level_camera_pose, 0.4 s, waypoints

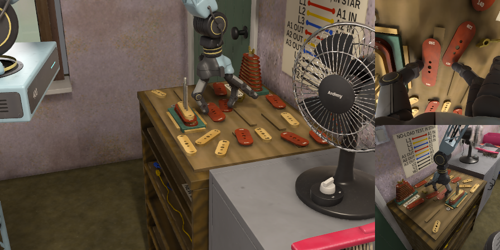R 92 602 1450, 10 99 4, 93 -10 36, 68, tips 0 -46 175, 30 125 157, 0 46 177, -30 125 157. Camera 642, -1 42 91, 100 1 0
R523651612510599504593490536068t500500500i500500500m500500500r500500500

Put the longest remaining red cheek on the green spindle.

R524651612510599504593490536071t500498500
